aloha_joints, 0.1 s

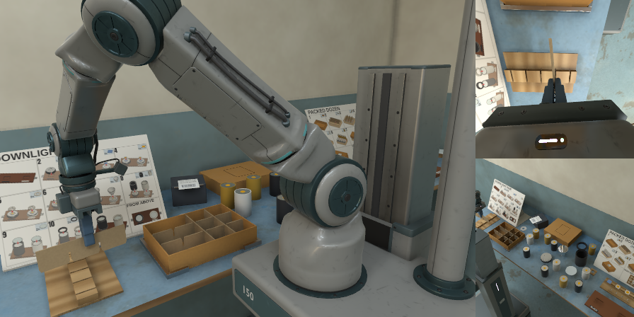R joints 10 43 -52 108 43 52 91, 387 -363 114, 0 0 -100, -10 100 0, 2. Torso joints 519. Base. Camera 468 363 469, -53 -80 -27, -83 56 -3
[0.169, 0.747, -0.912, 1.878, 0.753, 0.901, 1.592, 0.02, 0.519, 0.000, 0.000, 0.000]

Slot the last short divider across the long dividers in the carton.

[0.214, 0.693, -0.888, 1.921, 0.699, 0.877, 1.400, 0.00, 0.519, 0.000, 0.000, 0.000]
